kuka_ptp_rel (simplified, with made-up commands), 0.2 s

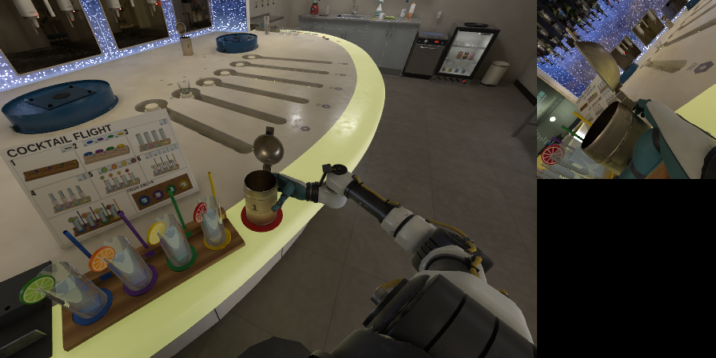R joints 0 56 87 142 -47 -3, 471 -323 98, 14 98 -9, 99 -15 0, 96, tips 15 -24 116, 21 118 116, 4 118 118, -13 119 115, -28 114 95. Torso joints 405. Base. Head -35 41. Camera 63 -55 595, 60 -43 -67, -58 -81 0

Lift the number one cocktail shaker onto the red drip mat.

PTP_REL {A1 0.32, A2 0.94, A3 -1.98, A4 1.67, A5 -1.64, A6 -1.11}
